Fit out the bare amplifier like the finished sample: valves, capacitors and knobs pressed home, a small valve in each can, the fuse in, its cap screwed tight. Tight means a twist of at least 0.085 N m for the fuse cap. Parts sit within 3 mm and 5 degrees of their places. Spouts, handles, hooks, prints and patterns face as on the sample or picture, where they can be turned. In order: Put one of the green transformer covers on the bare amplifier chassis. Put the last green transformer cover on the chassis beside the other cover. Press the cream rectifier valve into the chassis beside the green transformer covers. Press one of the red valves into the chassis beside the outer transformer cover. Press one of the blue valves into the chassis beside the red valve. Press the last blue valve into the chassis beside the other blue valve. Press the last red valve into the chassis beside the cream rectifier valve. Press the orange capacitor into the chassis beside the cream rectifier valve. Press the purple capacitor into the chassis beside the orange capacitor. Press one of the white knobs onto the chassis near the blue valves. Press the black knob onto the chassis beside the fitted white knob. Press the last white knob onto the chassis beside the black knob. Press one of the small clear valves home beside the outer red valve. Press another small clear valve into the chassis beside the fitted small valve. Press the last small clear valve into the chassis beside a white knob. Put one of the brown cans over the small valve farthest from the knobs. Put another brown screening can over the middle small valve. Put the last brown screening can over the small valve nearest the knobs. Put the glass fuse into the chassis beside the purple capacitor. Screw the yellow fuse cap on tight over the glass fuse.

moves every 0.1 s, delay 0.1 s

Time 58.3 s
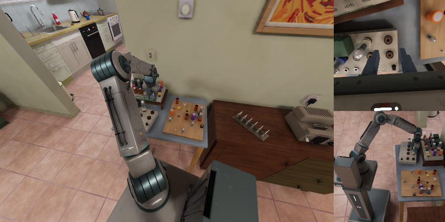C547 R477647418500600500594500465040e457546342 E433547

R557505500
R557504500
R557504501
R557504501
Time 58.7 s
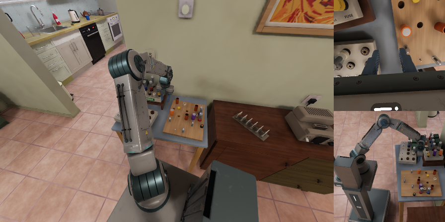C547 R501648418500600500594500465040e468547347 E433547

R557504501
R557504500
R557504500
R557505500
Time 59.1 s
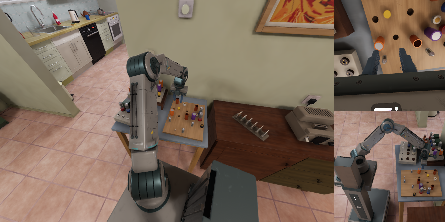C547 R524650419500600500594500465040e481551352 E433547

R557505501e531517512
R557505500e532519512
R557505500
R556508500
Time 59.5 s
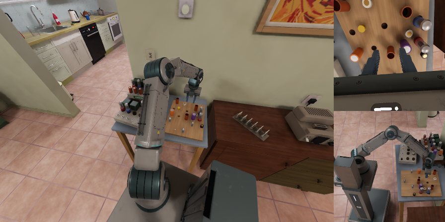C547 R548652419499600500594500465040e494557356 E433547

R553514501
R543522500
R528529500
R514534500
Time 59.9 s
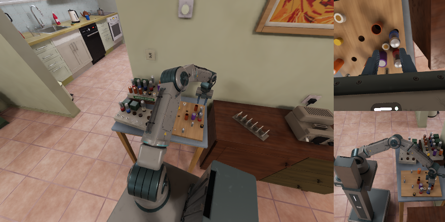C547 R568659419499600500594501465040e509567360 E433547

R505537501
R501534500
R500524500
R500513500
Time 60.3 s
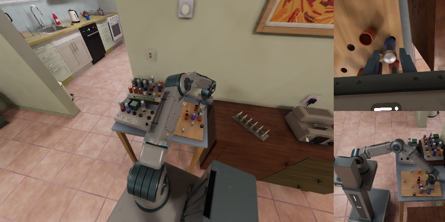C547 R570673419499600500594501465040e513576362 E433547

hold
hold
hold
hold
R499500500500500500460
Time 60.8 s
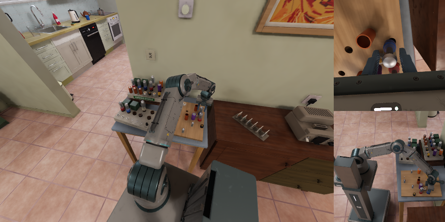C547 R570676419500600500594500465040e514578363 E433547

hold
hold
hold
R500496500
R500489500
